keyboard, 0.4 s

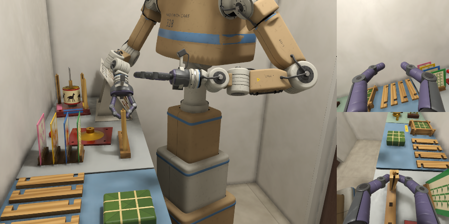R -164 392 1094, 16 65 -75, -98 0 -21, 11, tips 0 -12 145, 0 15 146. L -83 187 879, -99 -8 -13, -15 24 96, 36, tips 0 26 145, 0 -26 147. Base. Camera 1341, 1 32 95, 100 -2 0

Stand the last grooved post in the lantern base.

R> a10 r33 w6 e2 x11
